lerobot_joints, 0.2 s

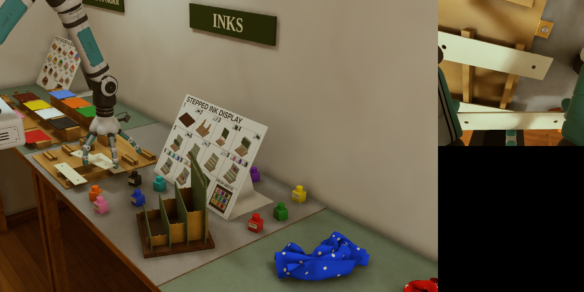R joints -11 37 123 2 25 136, 456 78 934, -7 0 -100, -61 -79 5, 158, tips 0 -118 127, 110 -35 130, 52 73 147, -49 68 145, -87 -27 146. Torso joints 823. Base. Camera -112 -1412 1617, 53 75 -38, 82 -57 0
{"j1.pos": -10.6, "j2.pos": 36.6, "j3.pos": 122.9, "j4.pos": 1.8, "j5.pos": 24.6, "j6.pos": 136.5, "grip.pos": 100, "thumb_x.pos": 0.0, "thumb_y.pos": -118.4, "thumb_z.pos": 127.2, "index_x.pos": 110.0, "index_y.pos": -35.5, "index_z.pos": 130.4, "middle_x.pos": 52.3, "middle_y.pos": 73.0, "middle_z.pos": 146.8, "ring_x.pos": -49.3, "ring_y.pos": 68.2, "ring_z.pos": 145.2, "little_x.pos": -87.2, "little_y.pos": -26.8, "little_z.pos": 146.1, "t1.pos": 822.7, "forward.pos": 0.0, "left.pos": 0.0, "turn_left.pos": 0.0}

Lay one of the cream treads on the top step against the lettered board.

{"j1.pos": -6.3, "j2.pos": 34.2, "j3.pos": 125.5, "j4.pos": 0.3, "j5.pos": 24.1, "j6.pos": 121.6, "grip.pos": 100, "thumb_x.pos": 0.0, "thumb_y.pos": -118.4, "thumb_z.pos": 126.3, "index_x.pos": 111.7, "index_y.pos": -36.2, "index_z.pos": 128.8, "middle_x.pos": 51.3, "middle_y.pos": 75.6, "middle_z.pos": 146.4, "ring_x.pos": -45.4, "ring_y.pos": 62.9, "ring_z.pos": 147.1, "little_x.pos": -89.6, "little_y.pos": -24.6, "little_z.pos": 145.5, "t1.pos": 822.7, "forward.pos": 0.0, "left.pos": 0.1, "turn_left.pos": 0.0}
